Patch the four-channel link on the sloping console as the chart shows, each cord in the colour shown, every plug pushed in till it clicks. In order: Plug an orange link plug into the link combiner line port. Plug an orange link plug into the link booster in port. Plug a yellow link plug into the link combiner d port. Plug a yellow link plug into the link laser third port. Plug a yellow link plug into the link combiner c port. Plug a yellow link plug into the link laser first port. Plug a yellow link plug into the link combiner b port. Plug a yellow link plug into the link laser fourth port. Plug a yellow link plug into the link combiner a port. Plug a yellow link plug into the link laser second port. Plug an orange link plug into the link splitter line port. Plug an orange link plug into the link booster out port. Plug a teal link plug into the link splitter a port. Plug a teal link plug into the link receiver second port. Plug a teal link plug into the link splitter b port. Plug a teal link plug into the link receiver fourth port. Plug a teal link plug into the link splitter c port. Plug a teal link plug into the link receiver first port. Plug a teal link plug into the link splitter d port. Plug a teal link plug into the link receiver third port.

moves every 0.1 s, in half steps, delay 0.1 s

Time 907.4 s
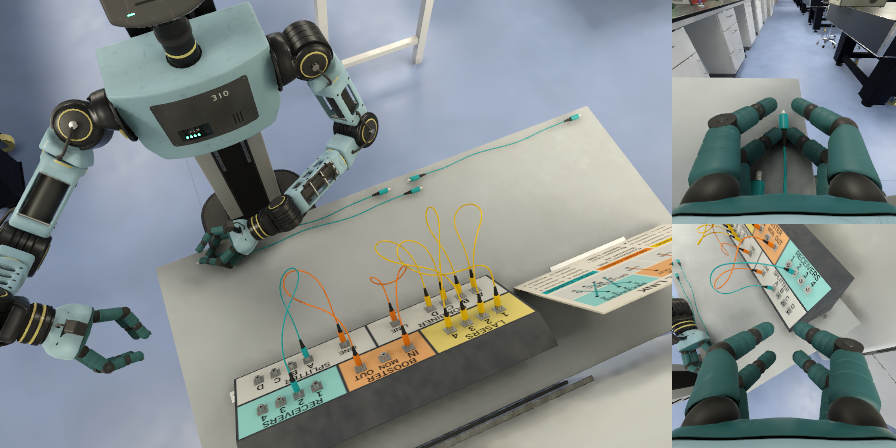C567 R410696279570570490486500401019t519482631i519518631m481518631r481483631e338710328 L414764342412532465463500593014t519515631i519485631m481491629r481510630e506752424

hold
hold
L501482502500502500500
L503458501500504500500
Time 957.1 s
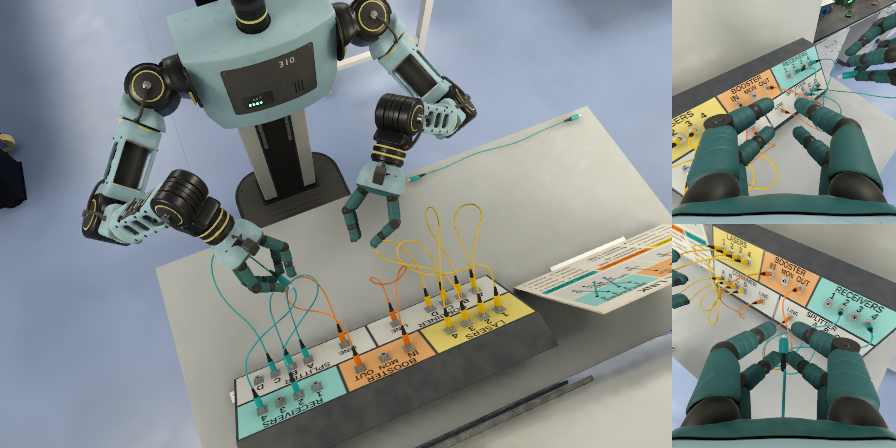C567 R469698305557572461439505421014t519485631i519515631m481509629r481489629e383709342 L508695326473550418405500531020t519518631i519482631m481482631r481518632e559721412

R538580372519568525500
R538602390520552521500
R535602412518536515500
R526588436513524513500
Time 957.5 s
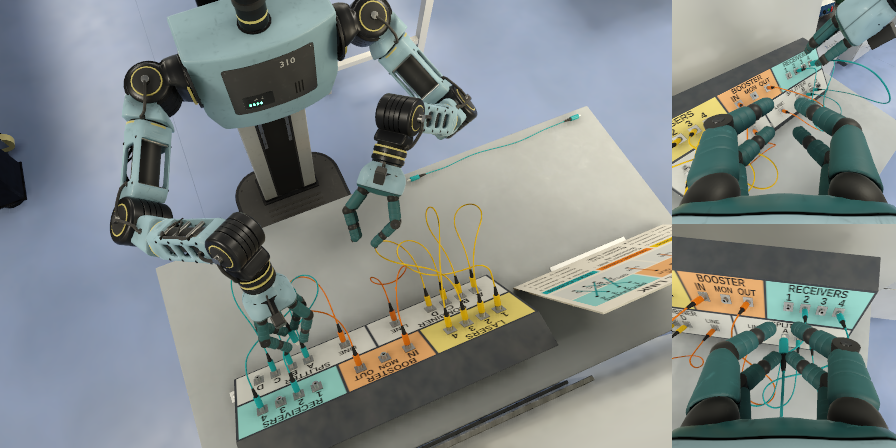C567 R475708282527584453412502453014t519485631i519515631m481509629r481489629e402702337 L508695326473550418405500531020t519518631i519482631m481482631r481518632e559721412

R518562460509514507500
R508536480
hold
hold
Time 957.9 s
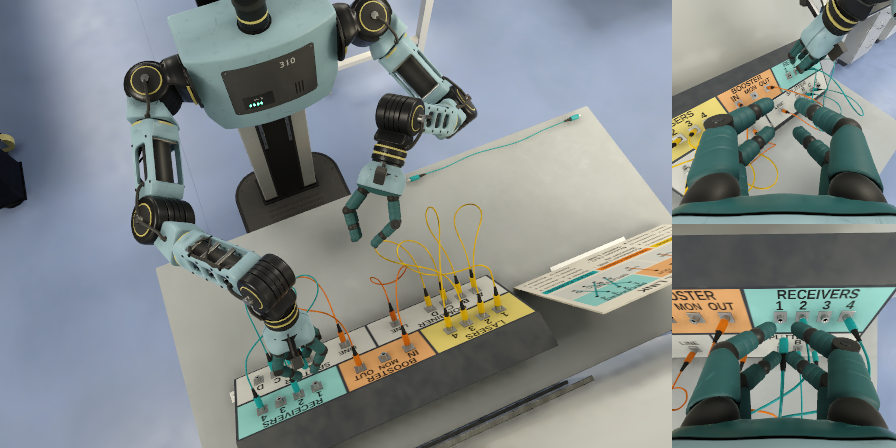C567 R478720273517588457407500463014t519485631i519515631m481509629r481489629e411702338 L508695326473550418405500531020t519518631i519482631m481482631r481518632e559721412

hold
hold
hold
R505508496500498500500
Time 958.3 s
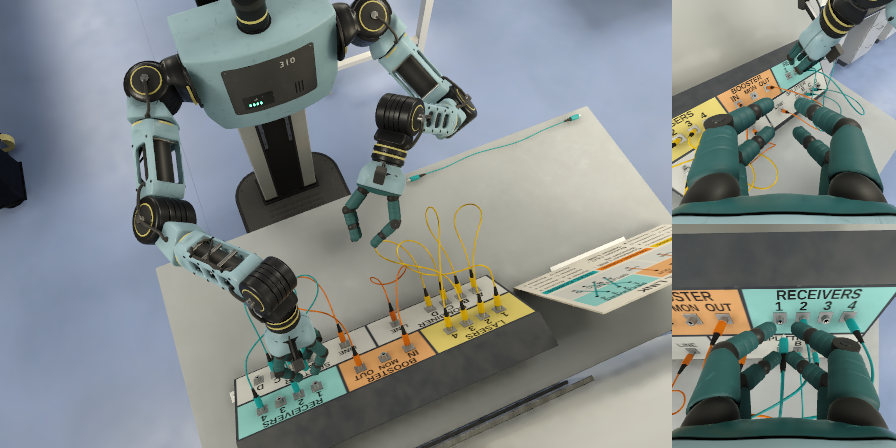C567 R478721273517588457407500463014t519485631i519515631m481509629r481489629e411702338 L508695326473550418405500531020t519518631i519482631m481482631r481518632e559721412

R509516490
R514522485502496499500
R514522485
R512520485501498497500
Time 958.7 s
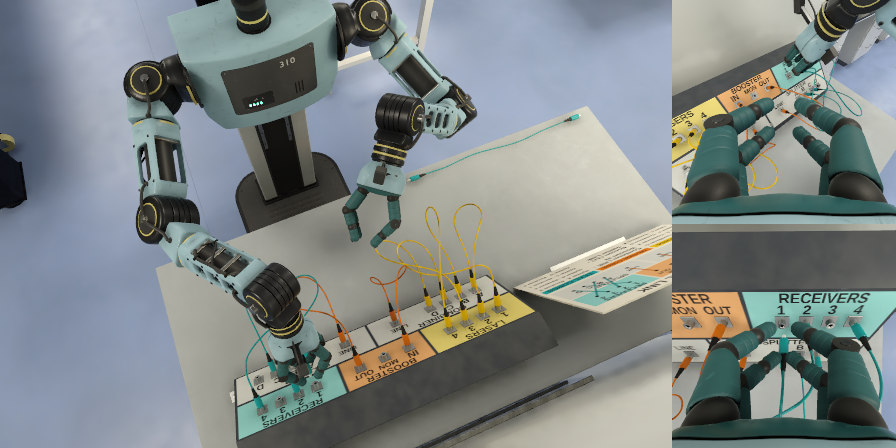C567 R480723271518589457407500462014t519485631i519515631m481509629r481489629e413702338 L508695326473550418405500531020t519518631i519482631m481482631r481518632e559721412

R508516487
R506514487
R504512488
R504512488
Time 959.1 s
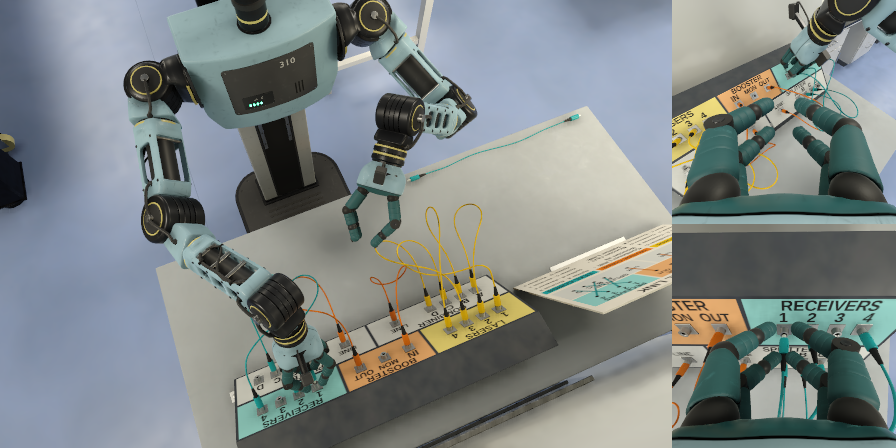C567 R482726269519589458408501461014t519485631i519515631m481509629r481489629e415702339 L508695326473550418405500531020t519518631i519482631m481482631r481518632e559721412

R504514486
R506516485
R505518483
R505520483
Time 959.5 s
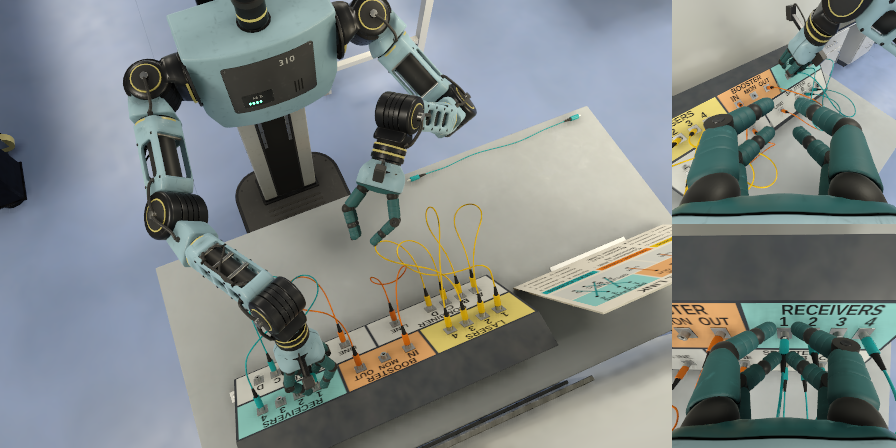C567 R482727267519589458408501461014t519485631i519515631m481509629r481490629e417701339 L508695327473550418405500531020t519518631i519482631m481482631r481518632e559721412

R503520484m500496499
Rm500495499
R502514489
R501508496
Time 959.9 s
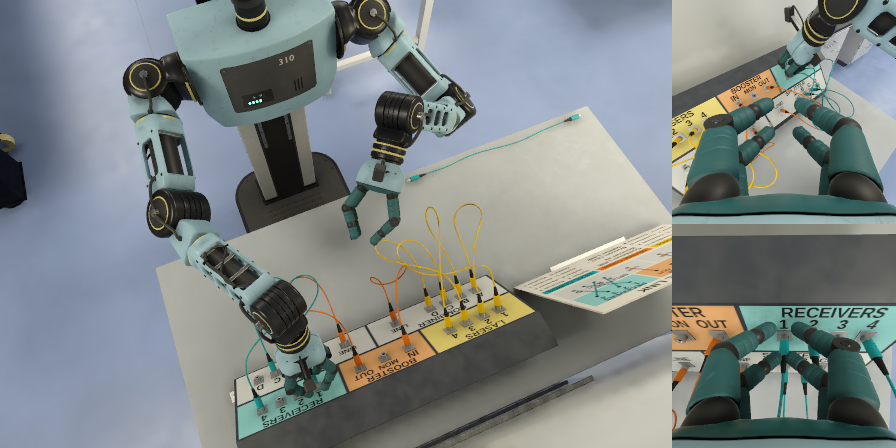C567 R482728267519589458408501461014t519485631i519515631m481509628r481490629e419700339 L508695327473550418405500531020t519518631i519482631m481482631r481518632e559721412

R497500503
R498500505
R498500505
hold
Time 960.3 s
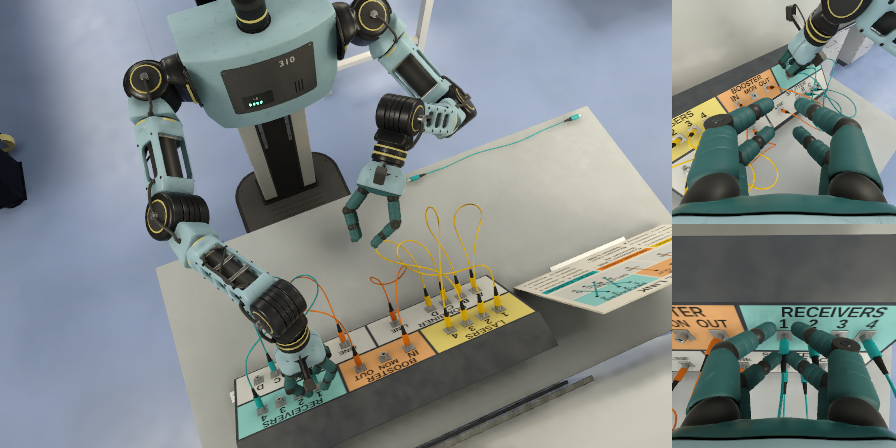C567 R482728267519589458408501461014t519485631i519515631m481509629r481490629e418701339 L508695326473550418405500531020t519518631i519482631m481482631r481518632e559721412

R499500503
hold
hold
Rm500497499r500503499 L510508518498506501500t500497499i500504499m500504499r500495498
R498496505m500500499r500500499 L523518536499514503500t500491496i500513495m500514495r500485494
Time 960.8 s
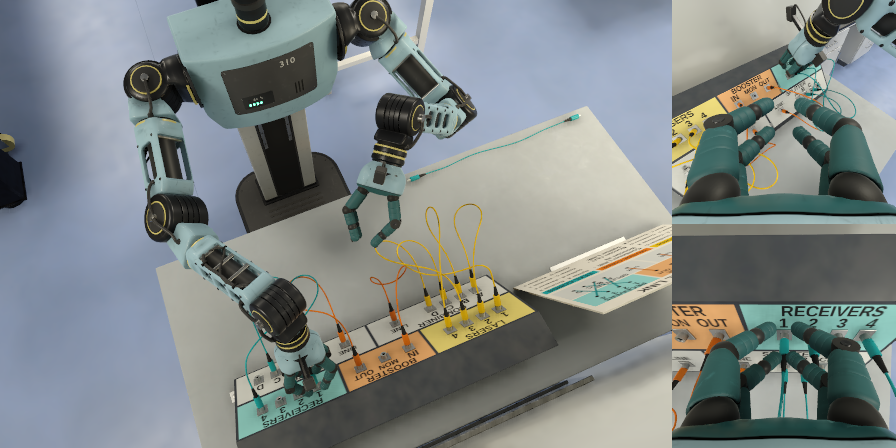C567 R482727267519589458408501462014t519485631i519515631m481510629r481490629e417701339 L508695326473550418405500531020t519518631i519482631m481482631r481518632e559721412

R493478517t500498500i500502500m500502500r500498500 L549534568495526504500t500496499i500505498m500506498r500494498
R486452534500498500500t500497500i500503500m500503500r500498500e477492493 L568550593494536506500t500491497i500513495m500513495r500486495
R476416559497490497500r500498500e452492489 L582560615492544507500t500502501i500499501m500499501r500501501e537534686
R465388582492482496500m500504501r500497501e433492489 L589564628492548507500t500496499i500508498m500508498r500493498e516532691
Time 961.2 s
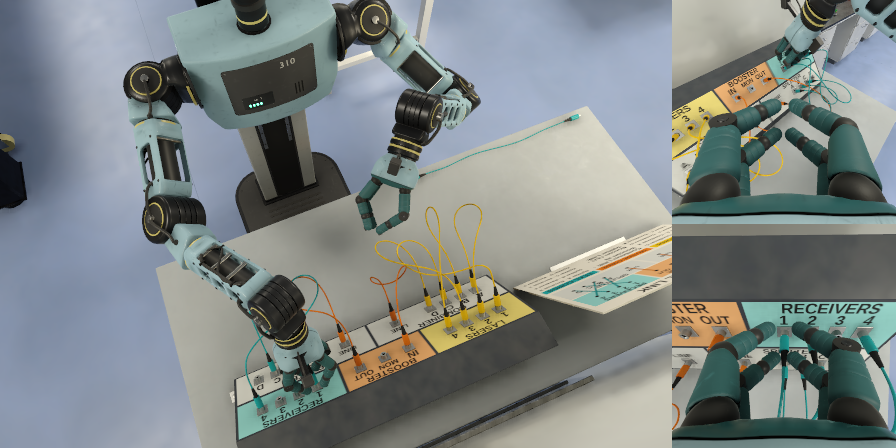C567 R482725269519589458408501461017t519483631i519516631m481511629r481488629e415701339 L514700334463548420409499542005t519511629i519491628m481491628r481508628e564725426

R454374599487470492500m500504501r500496501 L589568634492550507500t500505503i500492504m500493503r500509503e487534672
R446376606484458491500m500504502 L586572633492550507500t500504502m500493503r500508503e462540642
R440394603483442487500m500503501r500497501 L582578633492550507500e448542611
R434420597485428486500 L578582634492550507500
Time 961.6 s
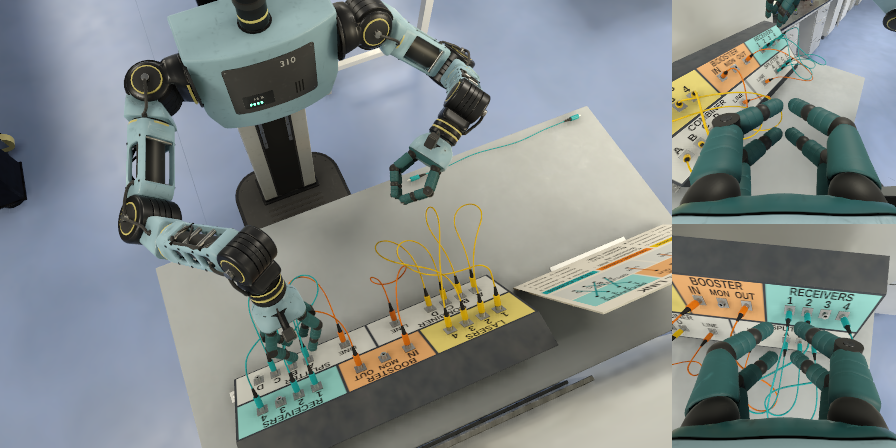C567 R476706283529585455414502449020t519482631i519518631m481515630r481485630e403701337 L528711355441542431423498564008t519513630i519489630m481489630r481511630e564732456

R433450582486418484500m500502500 L568590635492548507500
R433474570488414485500r500499501 L558596637492548507500
R437490558490414484500 L548606634494546506500
R441498550490418484500 L539616626495542504500e475492557
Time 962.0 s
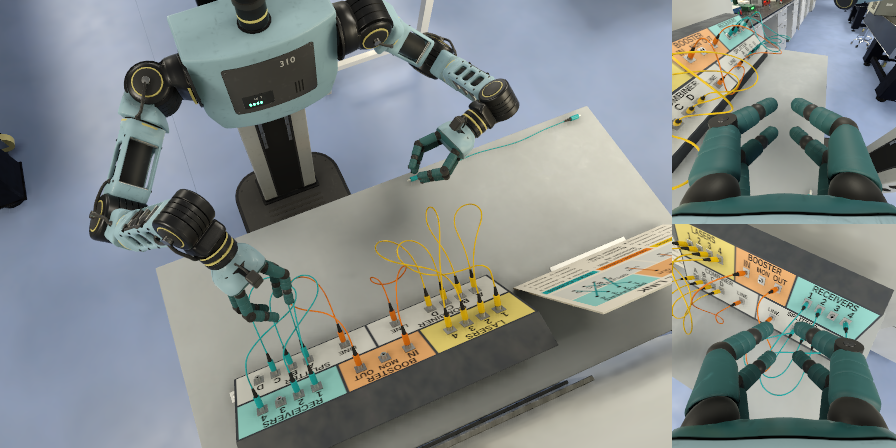C567 R466696297553577465443502418020t519482631i519518631m481518631r481483631e386705340 L540725377423536447442499582013t519515631i519486631m481486631r481515631e554738469

R452500540493432486500 L530628600495534504500e496472556
R464500530494448489500 L520634571499524503500e504472543
R479500518498468494500 L510620541e503484520
L503596522e499498504
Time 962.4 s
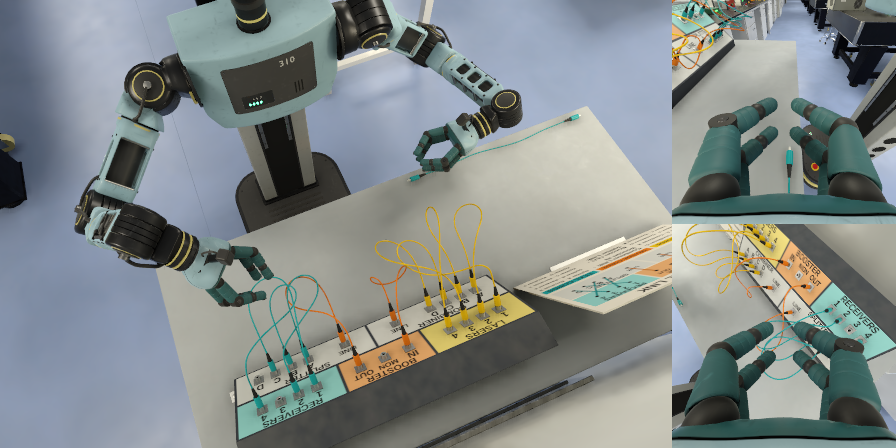C567 R459695305568571485479500402020t519482631i519518631m481518631r481482631e377710344 L546745394414532461459501591013t519515631i519485631m481485631r481515631e551736478

L499560511501504497500
hold
L499510503
hold
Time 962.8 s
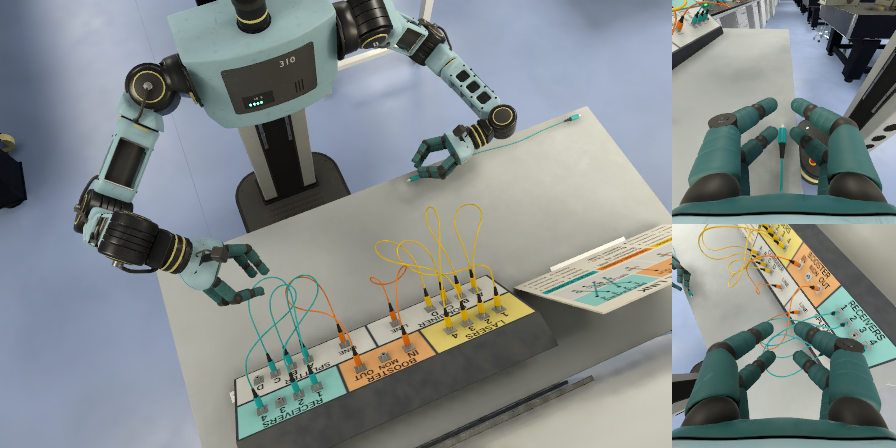C567 R458696305570571490486500401020t519482631i519518631m481518631r481482631e376710345 L546757397412532464462500593013t519515631i519485631m481485631r481515631e550736479

L498500501500500500500
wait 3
L498498501
R496500501
hold
hold
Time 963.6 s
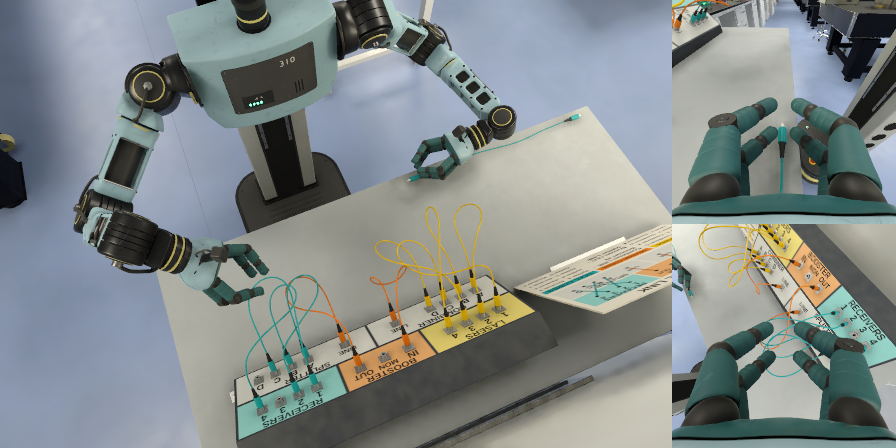C567 R458696306570571490486500401020t519482631i519518631m481518631r481482631e376710345 L546757397412532464462500593013t519515631i519485631m481485631r481515631e550736479

hold
R499498503
hold
L500506500
L504518499
L506528498500502500500
L504530499
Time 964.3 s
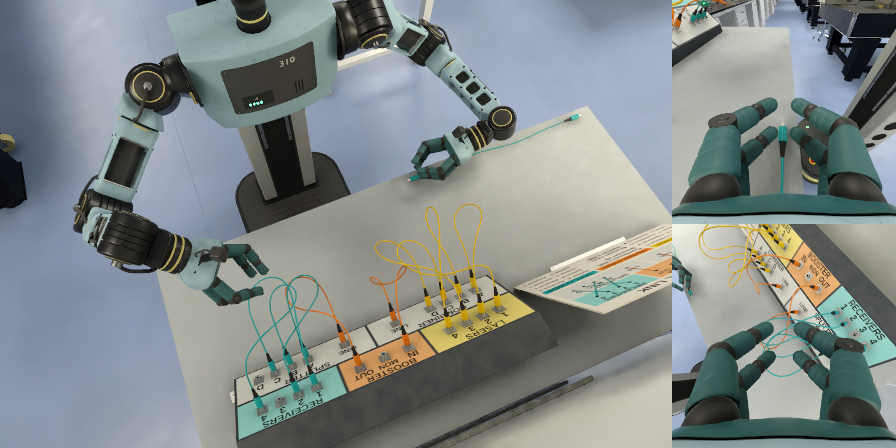C567 R457696306570571490486500401020t519482631i519518631m481518631r481482631e376710345 L546758397412532464462500593013t519515631i519485631m481485631r481515631e550736478

L503526501
L501522502
L499516503
hold
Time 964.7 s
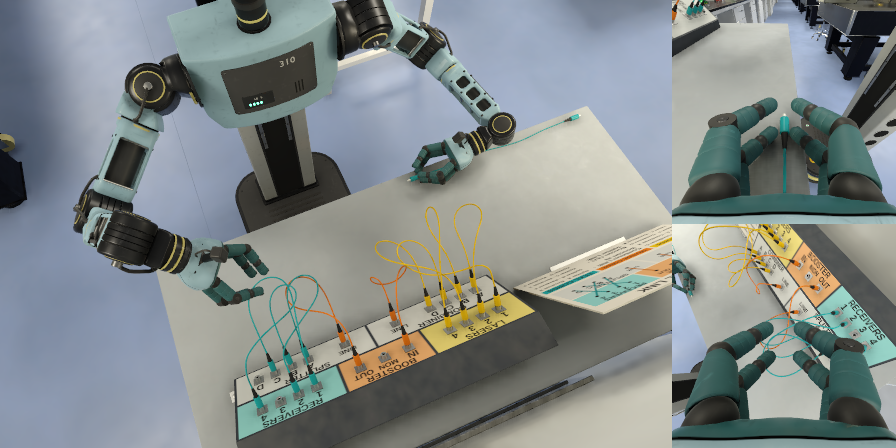C567 R457696306570571490486500401020t519482631i519518631m481518631r481482631e376710345 L547763396412532465463500593013t519515631i519485631m481485631r481515631e550737477

hold
hold
Lm500508499r500492499
Lm500516493r500484493
Lr500485493
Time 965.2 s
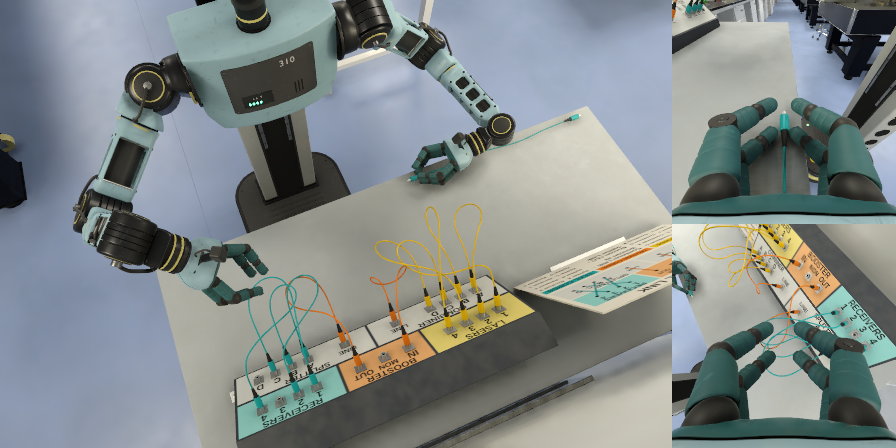C567 R457696306570571490486500401020t519482631i519518631m481518631r481482631e376710345 L547764396412532465463500593013t519515631i519485631m481485631r481514631e550737477

Lm499509496r499492496
Lm498508497r499493497
Lm498507497r499493497
Lm498507497r499493497
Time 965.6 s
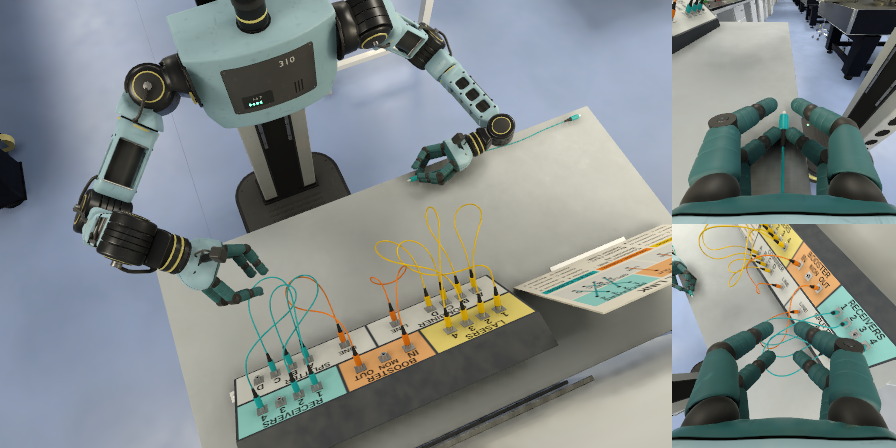C567 R457696305570571490486500401020t519482631i519518631m481518631r481482631e376710345 L547764396412532465463500593013t519515631i519485631m481490630r481509629e550737477

Lm497506497r499493497
Lm497506497r499494497
Lm497505498r499494498
Lm497505498r499495498
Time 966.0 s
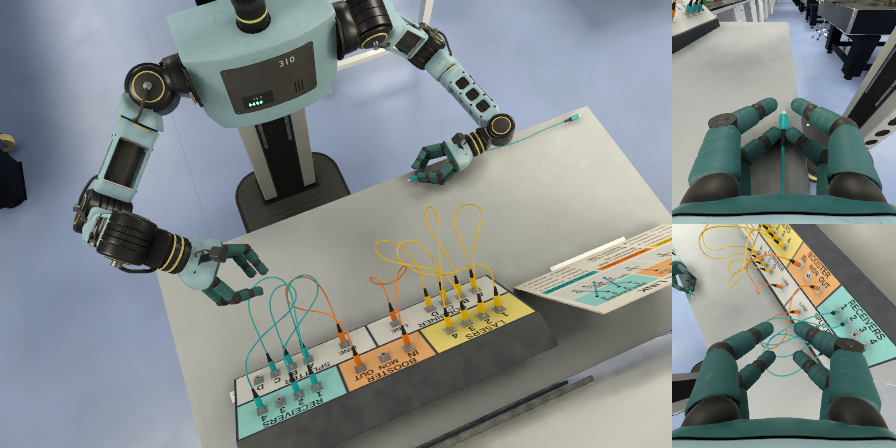C567 R457696306570571490486500401020t519482631i519518631m481518631r481482631e376710345 L547764396412532465463500593013t519515631i519485631m481489630r481509629e550737477

Lm496504498r499495498
Lm496504499r499495498
Lm496503499r499496498
Lm496503499r499496498
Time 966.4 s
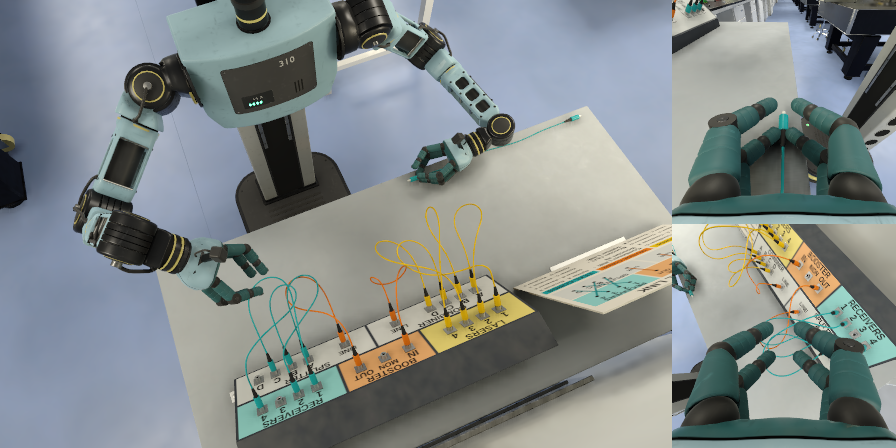C567 R457696306570571490486500401020t519482631i519518631m481518631r481482631e376710345 L547764396412532465463500593013t519515631i519485631m481489630r481509629e550737477

Lm496503499r499497499
Lm496502499r499497499
Lm496502499r499497499
L500492500m496501500r499498499
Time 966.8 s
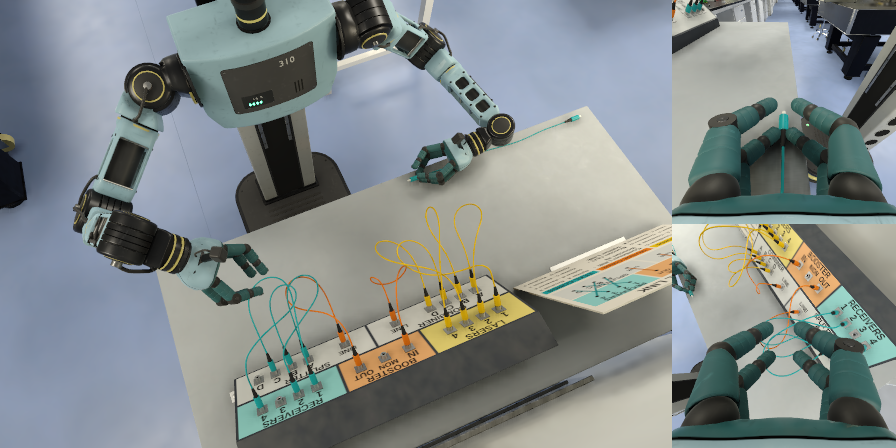C567 R457696306570571490486500401020t519482631i519518631m481518631r481482631e376710345 L547764396412532465463500593013t519515631i519485631m481489630r481510629e550737477

L500474500m496501500r499498499
L494446494503500497500m496502499r499497499
L481414481508496493500m496504499r499496499
L464394462516492486500m496504498r499495498
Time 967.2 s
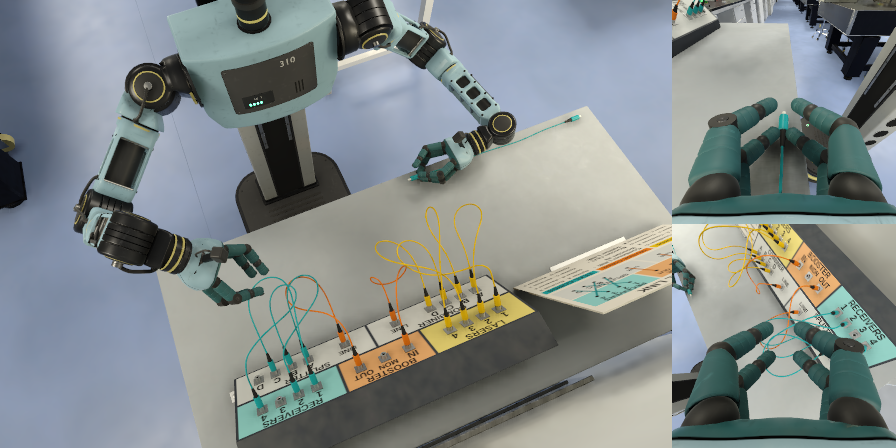C567 R458696305570571490486500401020t519482631i519518631m481518631r481482631e376710345 L547762396412532465463500593013t519515631i519485631m481488630r481510629e551737477

L442388437523486481500m496504498r499495498
L425392418528480476500m495505498
L415396407528476471500m495505498
L408400400527474469500
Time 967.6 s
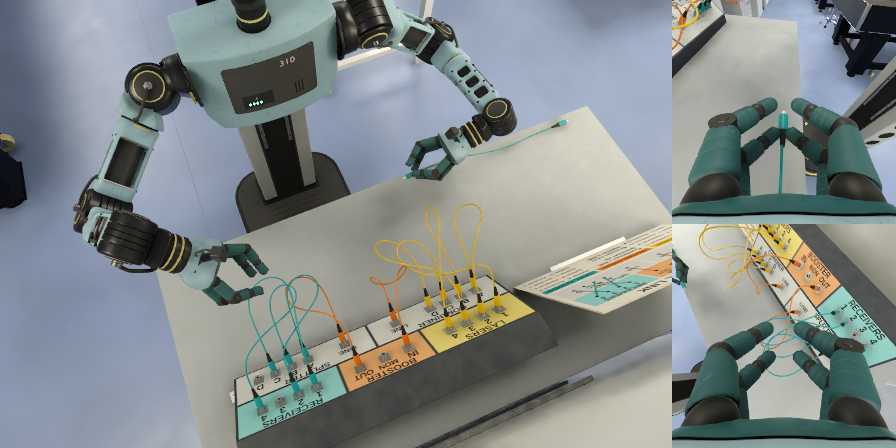C567 R457696306570571490486500401020t519482631i519518631m481518631r481482631e376710345 L540744387418546465457493590013t519515631i519485631m481488630r481509629e556732476

L408402399525470468500
L408406399520466468500e569438370
L410408400517462469500e542462341
L408410399509454471500e512482320
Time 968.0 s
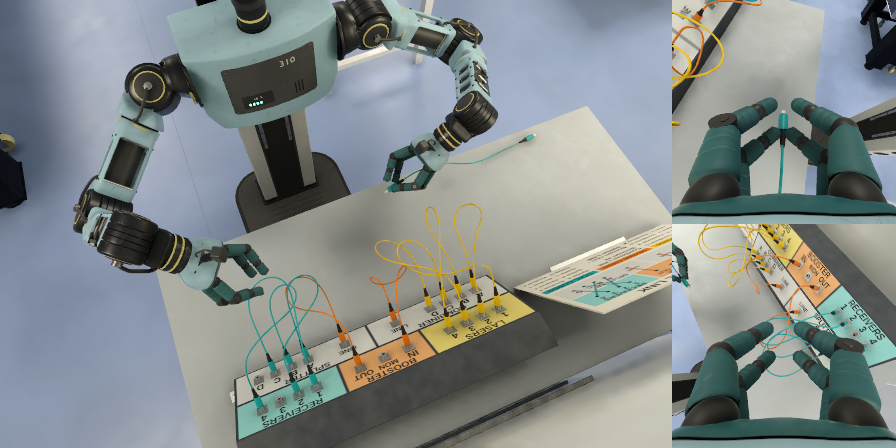C567 R457696305570571490486500401020t519482631i519518631m481518631r481482631e376710345 L525729370434566464443488582013t519515631i519485631m481489630r481509629e570721461

L405408397502446476500
L405408395494436483500
L403408396486426490500
L403410398482420496500
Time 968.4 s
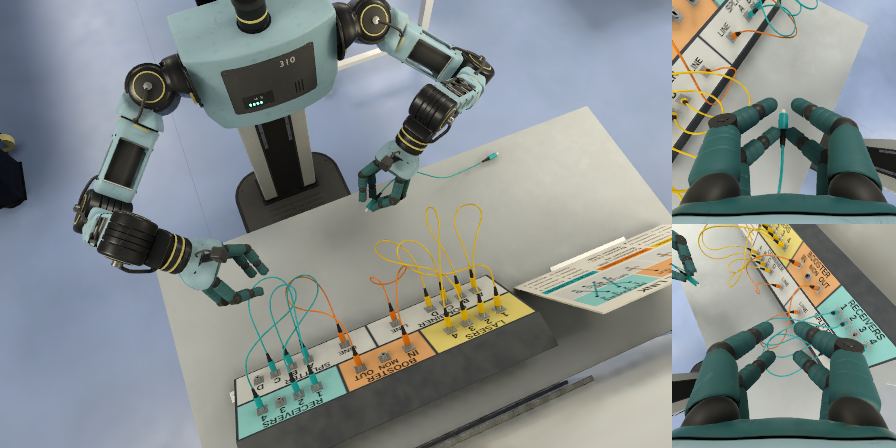C567 R457696305570571490486500401020t519482631i519518631m481518631r481482631e376710345 L511716353456576452422494563013t519515631i519485631m481489630r481509629e570718431

L407412401482418498500
L415422413485426499500
L430436433489444498500
L451454456493464498500
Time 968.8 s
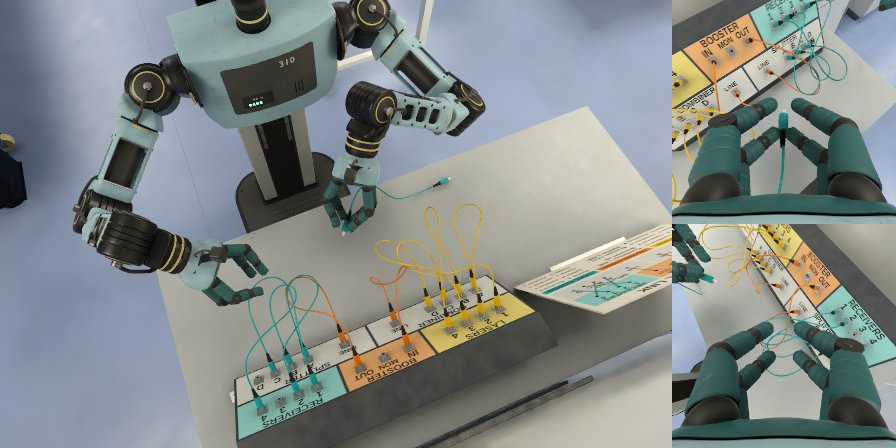C567 R457696305570571490486500401020t519482631i519518631m481518631r481482631e376710345 L497702336483573434403499525013t519515631i519485631m481489630r481509629e558709404

L473474478496480499500
hold
hold
hold
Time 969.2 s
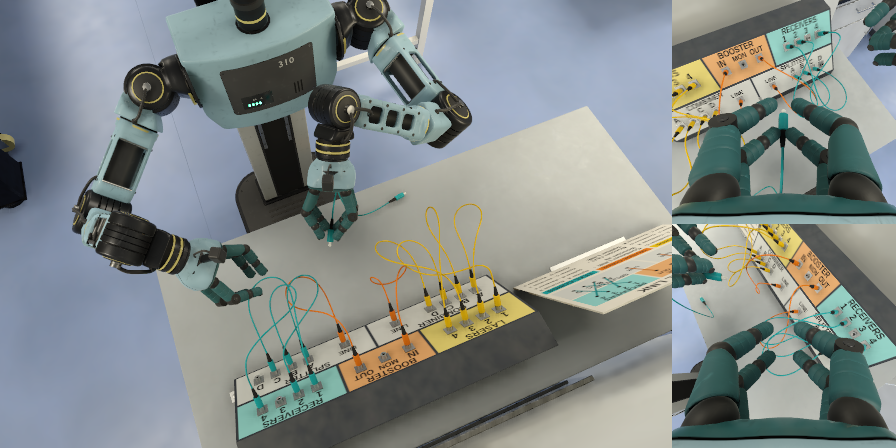C567 R457696305570571490486500401020t519482631i519518631m481518631r481482631e376710345 L491697330494571430400500509013t519515631i519485631m481489630r481509629e550703395

L501498502
hold
hold
L503498503
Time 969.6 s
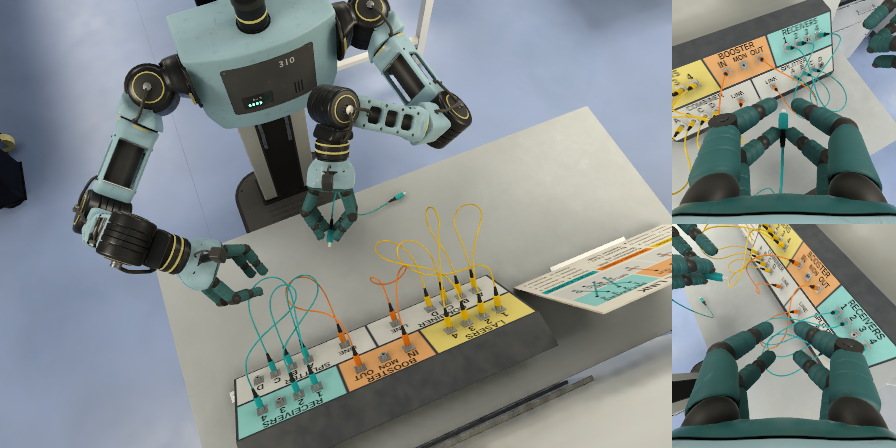C567 R457696305570571490486500401020t519482631i519518631m481518631r481482631e376710345 L491697330494571430400500508013t519515631i519485631m481489630r481509629e550703394

hold
L503498503
hold
hold
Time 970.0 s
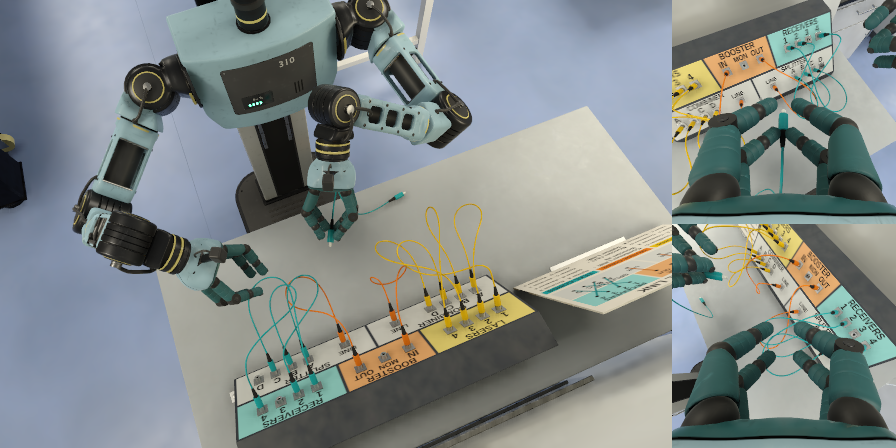C567 R457696305570571490486500401020t519482631i519518631m481518631r481482631e376710345 L491697330494571430400500508013t519515631i519485631m481489630r481509629e550703395

hold
B500498500
B499491500
B498481500
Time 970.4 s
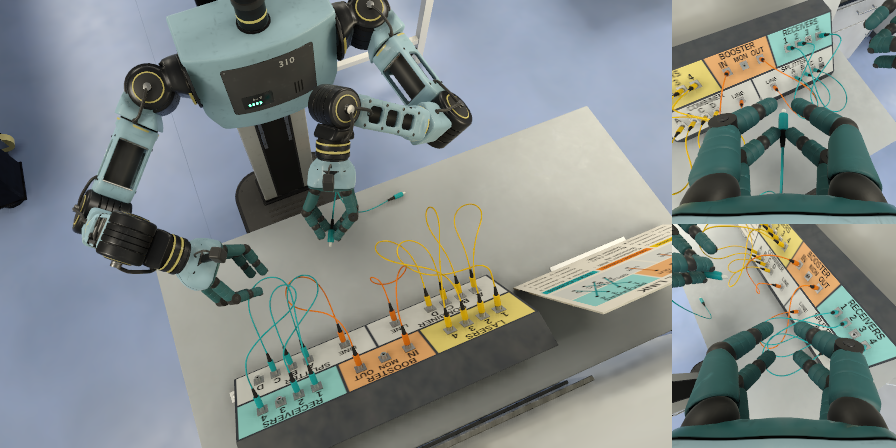C567 R457696305570571490486500401020t519482631i519518631m481518631r481482631e376710345 L491697330494571430400500508013t519515631i519485631m481489630r481509629e550703394

B497471500
B497462500
B496454499
B496448499
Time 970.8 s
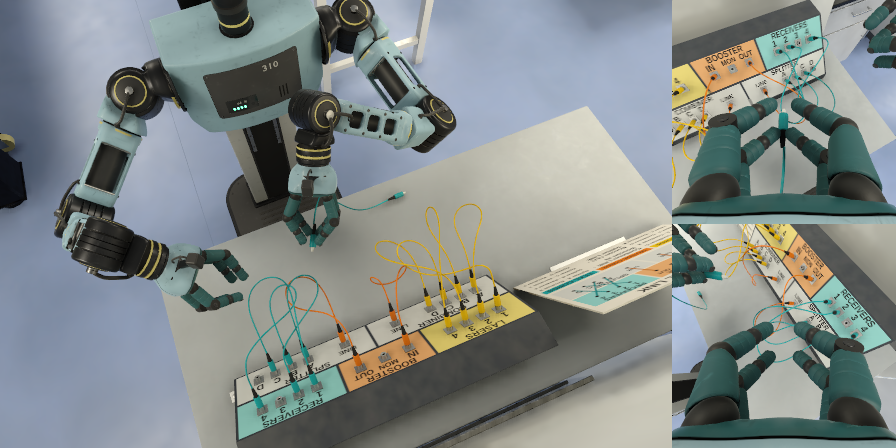C567 R449696303570571490486500401020t519482631i519518631m481518631r481482631e364710341 L483697328494571430400500508013t519515631i519485631m481489630r481509629e538703391

B495443500
B495439500
B494437499
B494437499
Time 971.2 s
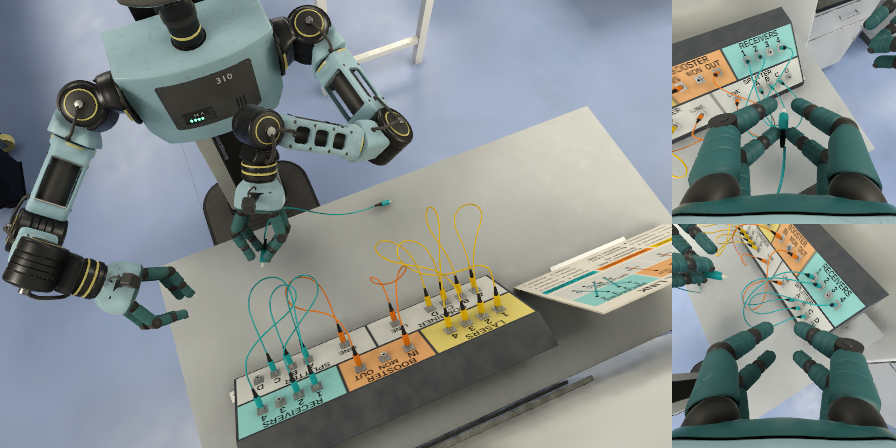C567 R423696295570571490486500401020t519482631i519518631m481518631r481482631e341710334 L457697319494571430400500508013t519515631i519485631m481489630r481509629e515703384

B495439500
B496443500
L505500502 B496447500
L506500504500500500500 B496453500
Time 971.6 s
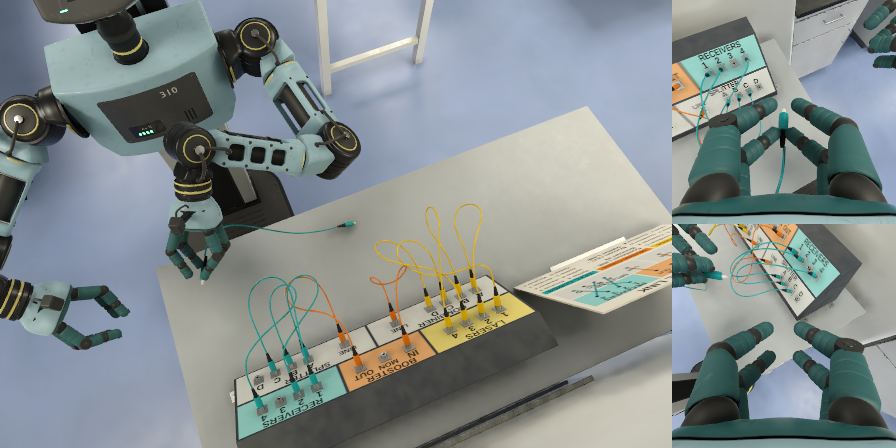C567 R399696288570571490486500401020t519482631i519518631m481518631r481482631e316710327 L433696312494571430400501508013t519515631i519485631m481489630r481509629e490703376

B496461500
B497470499
L506498504 B498480499
B499490500
